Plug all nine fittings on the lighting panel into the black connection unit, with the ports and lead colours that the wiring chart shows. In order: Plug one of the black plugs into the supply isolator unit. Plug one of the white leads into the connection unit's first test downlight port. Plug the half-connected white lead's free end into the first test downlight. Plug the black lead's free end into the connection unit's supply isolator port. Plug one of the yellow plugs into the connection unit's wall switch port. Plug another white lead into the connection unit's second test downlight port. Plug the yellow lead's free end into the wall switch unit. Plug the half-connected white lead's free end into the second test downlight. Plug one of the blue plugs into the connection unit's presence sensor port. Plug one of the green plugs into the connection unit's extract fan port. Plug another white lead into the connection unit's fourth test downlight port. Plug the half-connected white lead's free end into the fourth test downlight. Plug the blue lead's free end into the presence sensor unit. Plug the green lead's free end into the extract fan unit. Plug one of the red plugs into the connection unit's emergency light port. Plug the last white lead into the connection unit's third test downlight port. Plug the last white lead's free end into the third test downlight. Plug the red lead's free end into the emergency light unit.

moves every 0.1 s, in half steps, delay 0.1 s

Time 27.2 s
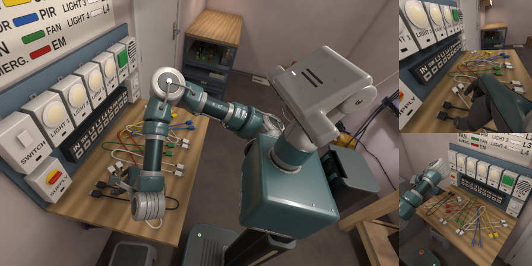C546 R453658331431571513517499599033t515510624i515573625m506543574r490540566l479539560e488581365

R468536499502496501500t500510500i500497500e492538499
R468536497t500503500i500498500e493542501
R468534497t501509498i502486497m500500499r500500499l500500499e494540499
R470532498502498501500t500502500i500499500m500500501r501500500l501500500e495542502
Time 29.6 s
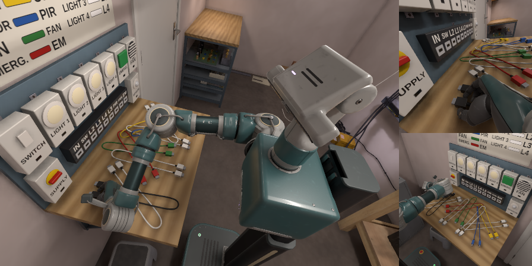C546 R430684330430571510514499599014t515526625i515567625m506543574r490540566l478539560e485613365

hold
hold
hold
Rt500507499i500496500
Rt500507500
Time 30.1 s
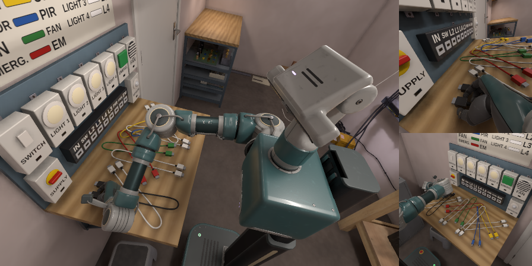C546 R430684330430571510513499599014t515526625i515567625m506543574r490540566l478539560e485613365

hold
Rt500504499i501495499
Rt501518493i503481493m500500497r500500498l501500498
Rt503531486i506469486r500500497
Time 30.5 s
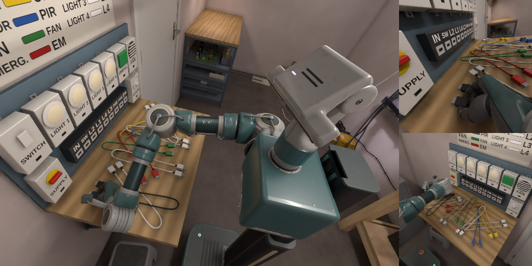C546 R430684330430571510513499599009t516530625i515565625m506543574r490540566l478539560e485613365

R503494499t503533485i506468485m500500497l501500497
R503482499t502525490i505476490m500500497r500500497l501500497
R500464496t501516495i503483495m500500497r500500497
R497446492500502500500t501514495i501484495m500500497r500500497l500500498
